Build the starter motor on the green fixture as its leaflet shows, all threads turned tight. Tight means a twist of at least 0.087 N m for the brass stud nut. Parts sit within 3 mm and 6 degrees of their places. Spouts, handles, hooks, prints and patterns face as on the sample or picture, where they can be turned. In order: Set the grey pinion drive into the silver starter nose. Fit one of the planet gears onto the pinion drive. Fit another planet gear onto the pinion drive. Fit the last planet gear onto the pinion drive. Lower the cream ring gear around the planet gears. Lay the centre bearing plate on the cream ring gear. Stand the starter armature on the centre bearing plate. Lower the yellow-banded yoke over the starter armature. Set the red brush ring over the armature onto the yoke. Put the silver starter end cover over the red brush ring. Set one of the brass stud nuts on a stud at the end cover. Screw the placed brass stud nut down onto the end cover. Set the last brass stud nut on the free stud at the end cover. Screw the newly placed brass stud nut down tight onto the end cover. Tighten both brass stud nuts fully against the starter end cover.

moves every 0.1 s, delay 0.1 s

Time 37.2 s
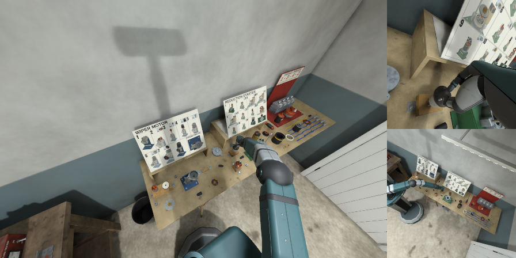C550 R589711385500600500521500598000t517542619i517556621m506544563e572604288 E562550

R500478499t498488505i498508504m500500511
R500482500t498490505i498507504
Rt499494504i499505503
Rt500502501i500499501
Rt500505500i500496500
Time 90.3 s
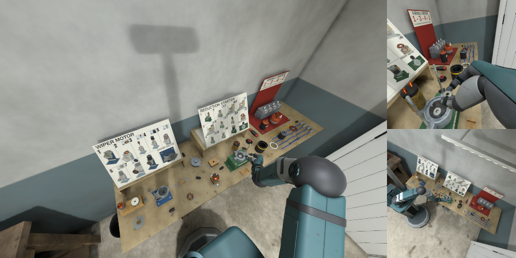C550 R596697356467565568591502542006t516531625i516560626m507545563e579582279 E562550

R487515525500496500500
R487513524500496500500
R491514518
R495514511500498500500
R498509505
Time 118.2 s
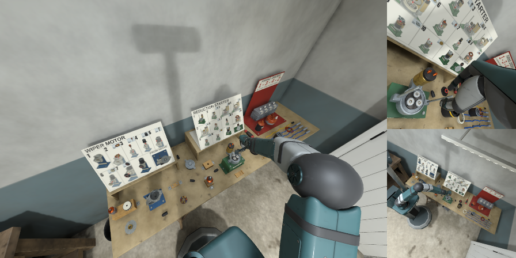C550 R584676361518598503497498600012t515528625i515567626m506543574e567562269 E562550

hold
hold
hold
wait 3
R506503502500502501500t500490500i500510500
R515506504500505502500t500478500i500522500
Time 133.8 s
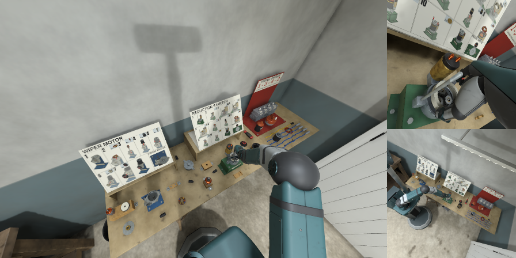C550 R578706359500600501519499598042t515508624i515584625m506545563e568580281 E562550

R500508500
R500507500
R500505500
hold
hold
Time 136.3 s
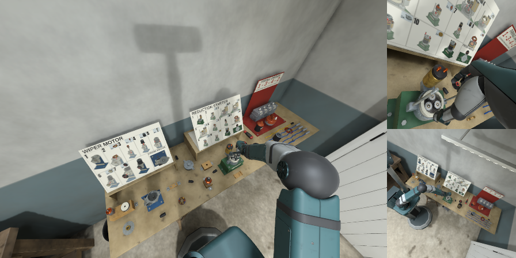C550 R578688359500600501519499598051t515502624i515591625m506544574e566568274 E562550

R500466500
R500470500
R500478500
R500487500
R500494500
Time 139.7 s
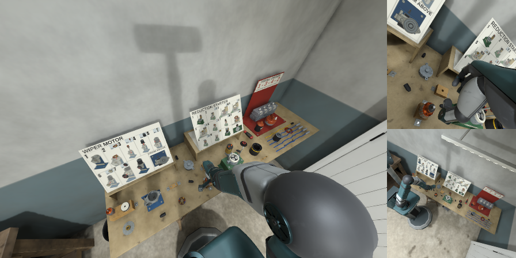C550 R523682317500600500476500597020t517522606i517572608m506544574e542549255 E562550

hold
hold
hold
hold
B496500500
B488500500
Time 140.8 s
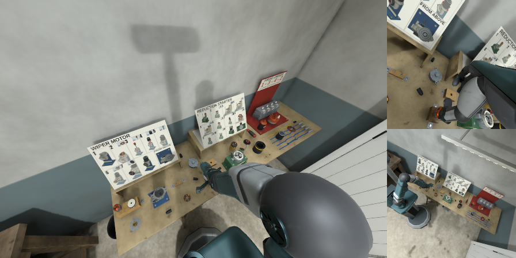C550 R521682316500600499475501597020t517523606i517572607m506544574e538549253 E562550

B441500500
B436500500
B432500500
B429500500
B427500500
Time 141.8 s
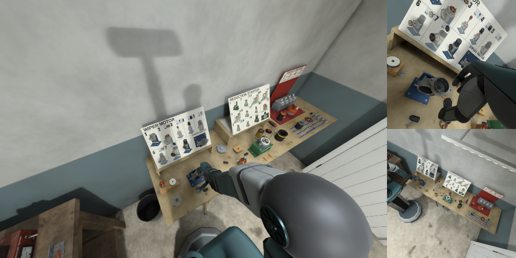C550 R522682316500600499475501597020t517523606i517572607m506544574e538549253 E562550

B438500500
B444500500
B450500500
B457500500
B465500500
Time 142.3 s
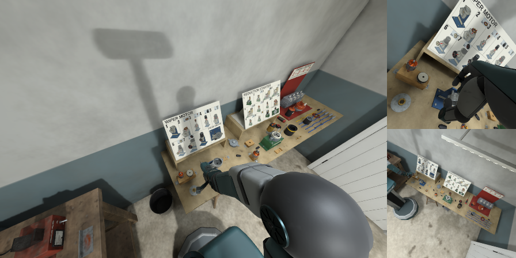C550 R522682316500600499475501597020t517523606i517572607m506544574e540549254 E562550

B474500500
B482500500
B491500500
hold
hold
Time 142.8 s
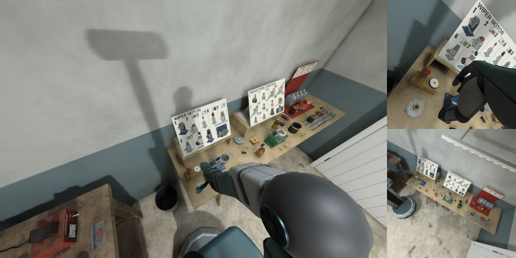C550 R522682316500600499475501597020t517523606i517572607m506544574e542549255 E562550

hold
hold
R499506500
R499514502
R498524504
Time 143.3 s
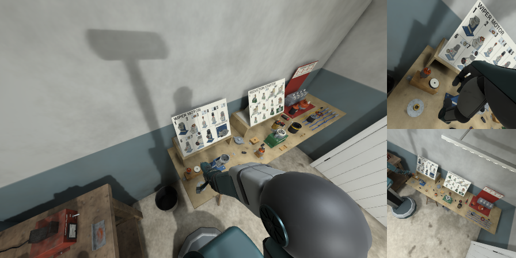C550 R522684317500600499475501597020t517523606i517572607m506544574e541551257 E562550

R497532504
R497538504501500500500
R498541503
R499540502
R499538500
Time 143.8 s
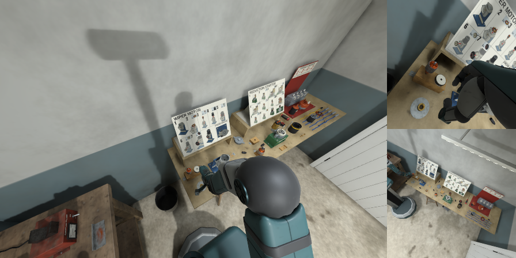C550 R520702318500600499475500597020t517523606i517572607m506544574e536566271 E562550

R499537499
R500537500
R500536500
R501534500
R500526499
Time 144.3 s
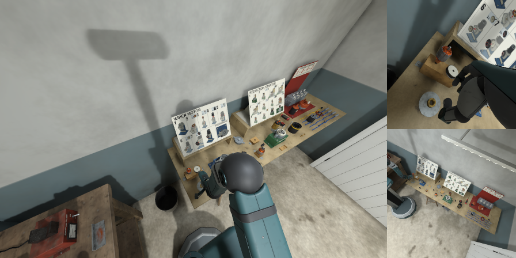C550 R520721318500600499475500597020t517523606i517572607m506544574e534583281 E562550

R500518500
R500509500
hold
hold
R500500499
R500501499500500500500
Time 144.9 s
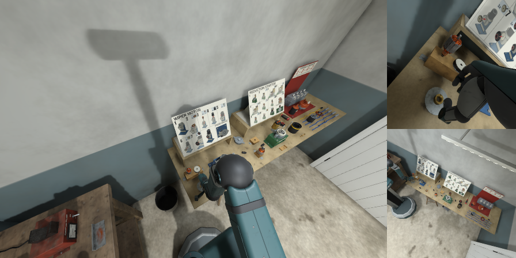C550 R520728318500600500475500597020t517523606i517572607m506544574e533588283 E562550

R501506500
R501511500
R501518500
R501521499
R502522499
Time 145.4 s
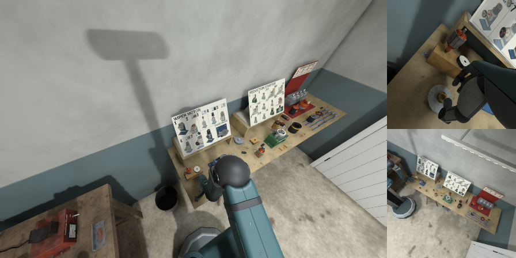C550 R520735318500600500475500597020t517523606i517572607m506544574e533594285 E562550

R502519500
R501515500
R500510499
R500505499
R500502500
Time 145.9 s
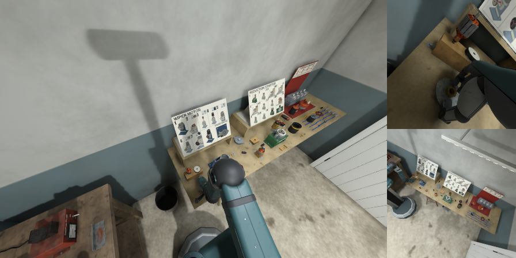C550 R521742318500600500475500597020t517523606i517572607m506544574e533601287 E562550

hold
hold
R501500500500500500500t501505500i501496501
hold
Ri500495500
Ri500495500
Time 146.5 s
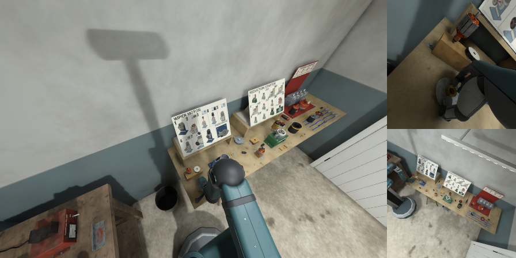C550 R521742318500600500475500597014t517527606i518567608m506544574e533601287 E562550

Rt500501500i500495500
Rt500502500i501495500
Rt500499500i500499500
Rt500501499i500499499m500500499
Rt500504498i500497498m500500497
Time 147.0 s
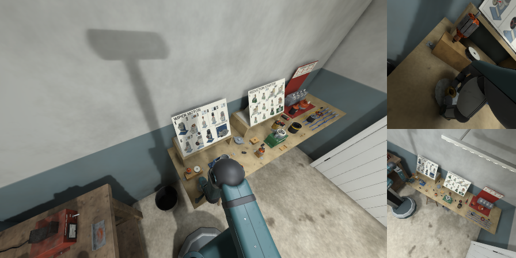C550 R521742318500600500475500597012t517527607i518564608m506544574e533601287 E562550

Rt500505498
Rt501505498i501494498m500500497
Ri501495499m500500497
Rt500502500i500497500m500500497
Rm500500497
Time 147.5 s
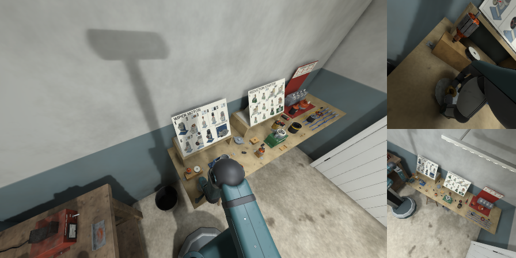C550 R521742318500600500475500597010t518529606i518564608m506544569e533601287 E562550

Rm500500497
R500499500i501496499
R500494500
R500486500
R500477500t500501499i500497498
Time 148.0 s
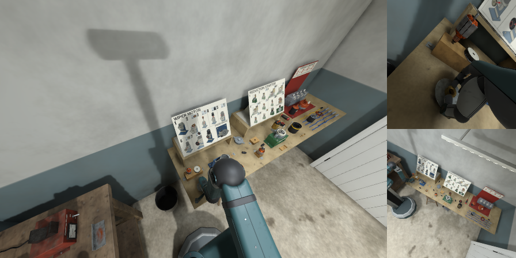C550 R521739318500600500475500597010t518529607i518564608m506544566e533598286 E562550

R500472499m500500501
R500473500t500502499i500496498
R500480500i501495498m500501500
R500489500t500503498m500501498
Ri501494498
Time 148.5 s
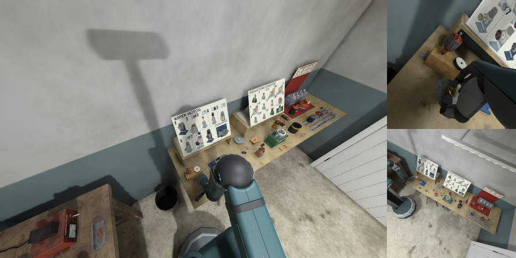C550 R521728318500600500475500597010t518529607i518564608m506545566e534588283 E562550

Rt500504498m500500498
Ri501494497m500500498
R500499500
R500492500
R500483500
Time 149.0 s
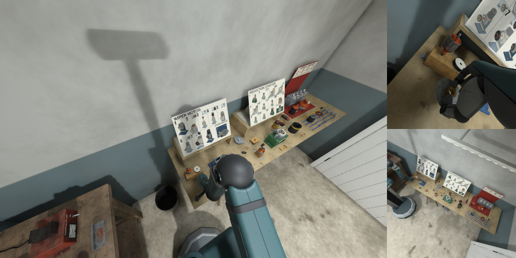C550 R521727318500600500475500597010t518529607i518563608m506545563e534586283 E562550

R500471500
R500461500501500501500
R501454500
R502451501501501500500
R510452506500503500500
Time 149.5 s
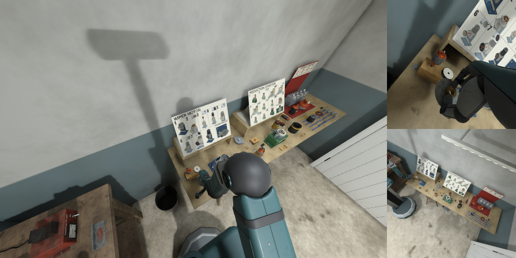C550 R521707319500600502476498597010t518529607i518563608m506545563e537568273 E562550

R520457512500506500500
R531466519500508500500
R540475525500510500500
R544481528500511500500
R546482528500511500500
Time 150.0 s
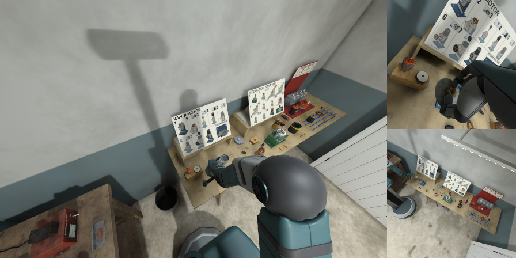C550 R537690329499600502490498600010t518529607i518563608m506545563e547557265 E562550

R546482528500510500500
R547481528501510500500
R547481528501509500500
R547481528500509499500
R547482528500508500500
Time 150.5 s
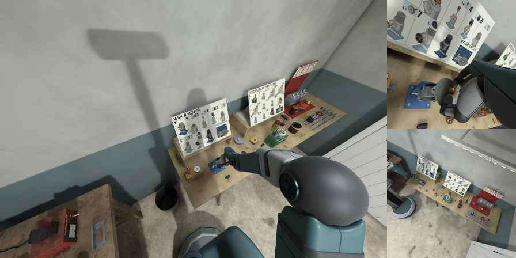C550 R560681344500600502508498600010t518529607i518563608m506545563e558556264 E562550

R546482527500508500500
R543483525501507500500
R538485521501506500500
R529489516500505500500
R520492511500503500500
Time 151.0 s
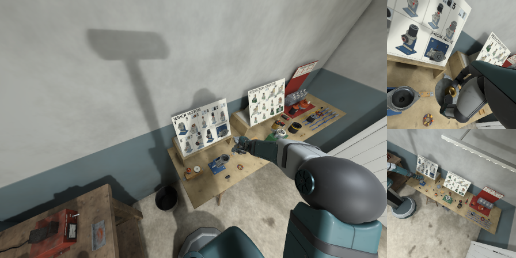C550 R579673356500600502520498598010t518529607i518563608m506545563e565558266 E562550

R511495505
hold
hold
hold
hold
B504500500
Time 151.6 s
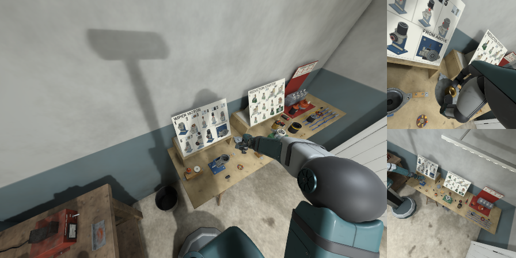C550 R582672357500600502521498598010t518529607i518563608m506545563e566558266 E562550

B512500500
R501500501500500500500 B522500500
B531500500
B538500500
B545500499
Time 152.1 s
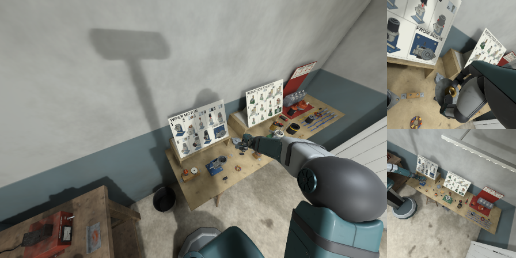C550 R582672358500600502521498598010t518529607i518563608m506545563e568558267 E562550

B552500499
B559500499
B565500500
B568500500
B572500500
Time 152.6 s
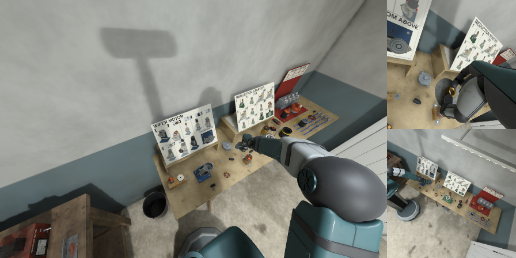C550 R582672358500600502521498598010t518529607i518563608m506545563e570558268 E562550

B573500499
B574500499
B573500499
B572500500
B569500500
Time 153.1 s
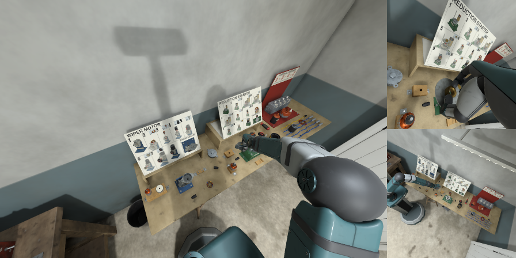C550 R582672358500600502521498598010t518529607i518563608m506545563e569558267 E562550

B566500500
B560500499
B555500499
B548500500
B541500500
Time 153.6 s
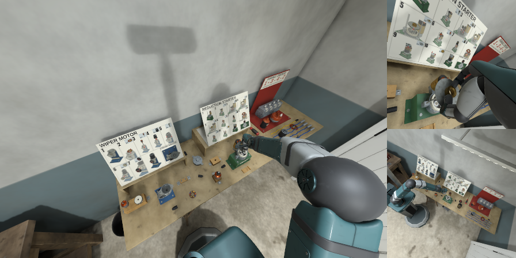C550 R582672358500600502521498598010t518529607i518563608m506545563e568558267 E562550

B532500500
B524500500
B515500500
hold
hold
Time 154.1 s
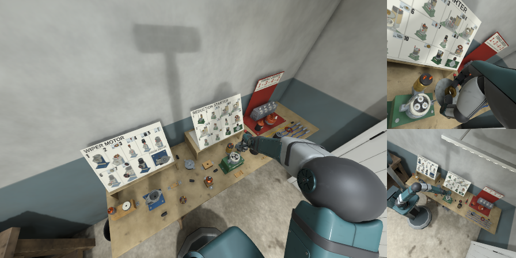C550 R582672357500600502521498598010t518529607i518563608m506545563e566558266 E562550

hold
hold
hold
R499507503
R497514505500499500500
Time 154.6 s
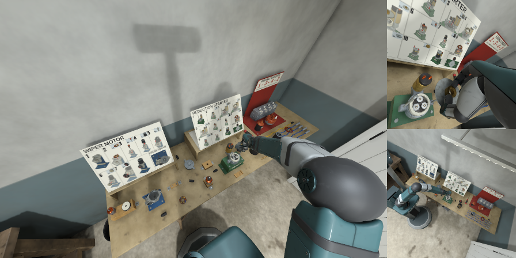C550 R582672358500600502521498598010t518529607i518563608m506545563e566559266 E562550

R496524506
R497529506500499500500
R498529504
R499524502
R499522500
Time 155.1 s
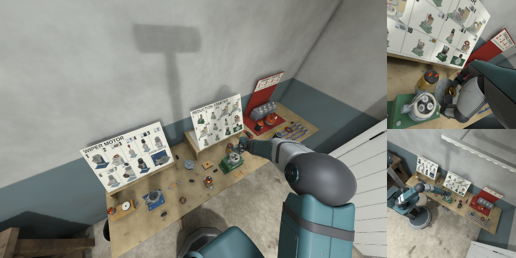C550 R581685360500600501520499598010t518529607i518563608m506545563e567568273 E562550

R499521499
R500520500
R500519500
R500519500
R500520499
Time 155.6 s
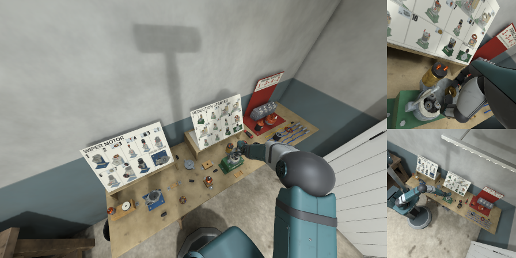C550 R580696360500600502520498598010t518529607i518563608m506545563e568575278 E562550

R500520499
R500519500
R500518500
R500516499
R500509500
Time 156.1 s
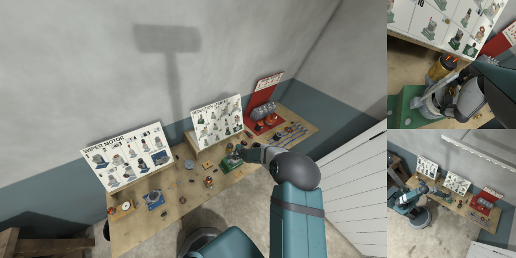C550 R580706360500600502520498598010t518529607i518563608m506545563e569582282 E562550

R500503500
hold
hold
R500501499500499499500
R500503498
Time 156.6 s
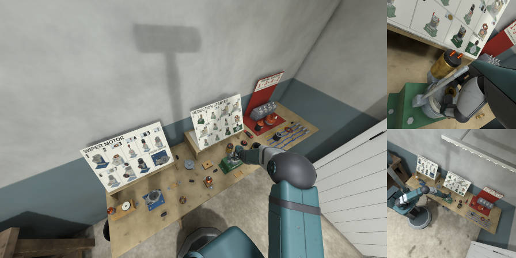C550 R580708360500600502519498598010t518529607i518563608m506545563e569583282 E562550

R499505499
R499506499
R500504500
hold
hold
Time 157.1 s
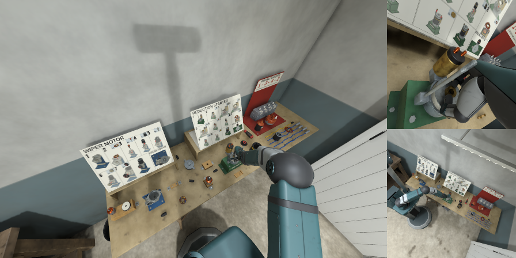C550 R580710360501600502519498598010t518529607i518563608m506545563e569584283 E562550

hold
Rt500502499i500497499
Rt501500500i500499500
Rt500498500i500502500
Rt499495501i499504500
Rt499494500i500506499m500499503
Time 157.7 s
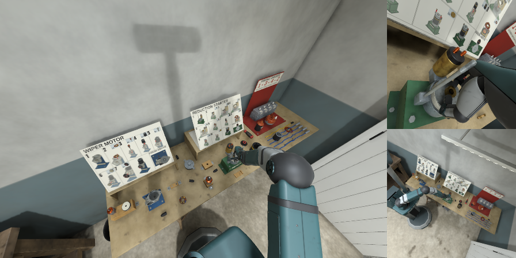C550 R580710360501600502519498598014t518527607i517566608m506545563e569584283 E562550

Ri499505499m500500506
Rt500499499m500500506
Ri500501500m500500506
Rm500499505
Ri500499500m500499504
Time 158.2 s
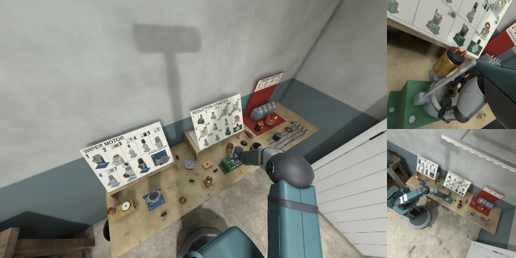C550 R580710360501600502519498598019t517523606i517571607m506544572e569584283 E562550

R500496499
R500490499499499500500
R500480500m500500501
R500470500500500500500
R500464500
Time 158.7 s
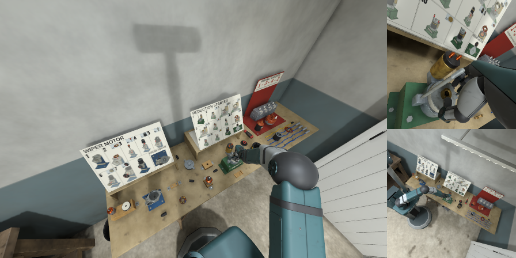C550 R580703360501600501518499598018t517524606i517570607m506543574e568578280 E562550

R500461499
R500462500
R500462500
R500467500
R500475499
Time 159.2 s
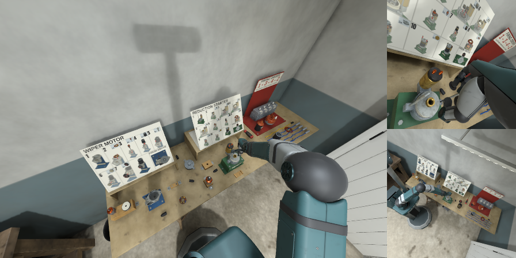C550 R580683360501600501518498598018t517524606i517570607m506543574e567566272 E562550

R500484500
hold
hold
hold
Rt500500501i500501502
Rt500495509i498508511
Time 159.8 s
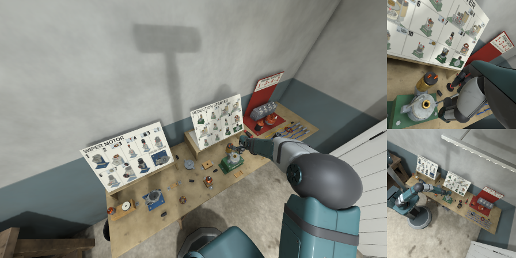C550 R580679360501600501518499598018t517524606i517570608m506543574e566563270 E562550

Rt502482517i498522517
Rt500472515i499528513
Rt500471507i501522505
Rt499481501
Rt497492499i500506499
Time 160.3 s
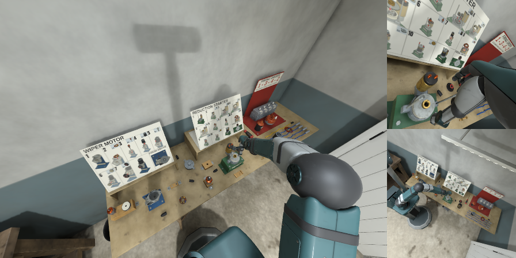C550 R580680360501600501518499598067t518490624i516602625m506543574e566563271 E562550

Rt498497499
Rt498499500
Rt499504501i500498501
R497500498500498499500t500516502i500489502
R494501495500496498500t500513501i500489501
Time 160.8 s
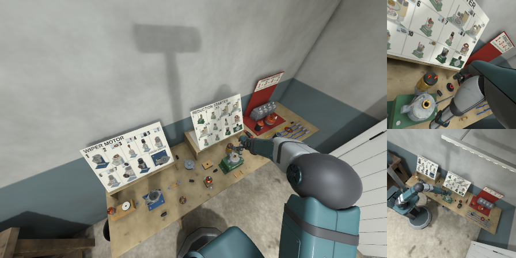C550 R580680360501600501518499598065t515493624i515601625m506543574e566563270 E562550

R489502491499492496500t500511500i500487500
R484504487499489494500i500489500
R479505484500486492500i500487500
R476505482500484491500t500502498i500487500
R475505481500484491500t500509500i500489500
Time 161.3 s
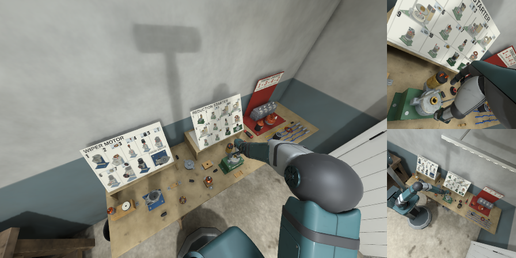C550 R572682353513599502497498600042t515505624i515580625m506543574e562560269 E562550

R475506481500484491500t500512500i500495500
R475506481501483491500t500511500i500497500
R475506481502483490500t500498500
R475506480502484491500t500501499i500494499m500500499
R475506480503484491500t500504500i500499500m500501500
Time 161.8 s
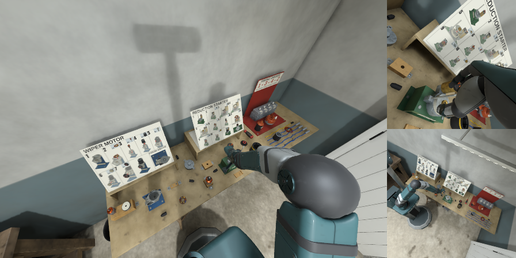C550 R560684343528595511467499595030t515513625i515573625m506543574e556558266 E562550

R475507480503484491500t500505500i500501500
R475507480504484491500t500501500i500501500m500500501
R474507479505484491500t500504499i500496499m500500499
R474507478505484491500t500501500i500499500m500499500
R474507477506484491500t500505500i500497500m500500499
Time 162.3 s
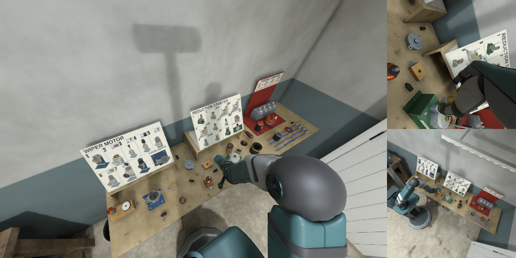C550 R548688333538588528441499581023t515520624i515571625m506543574e550557266 E562550

R473508477507484491500t500500501i500503501m500500501
R472508476507484492500
R472508476508484492500t500499500
R472512476508485493500
R472518475508485493500
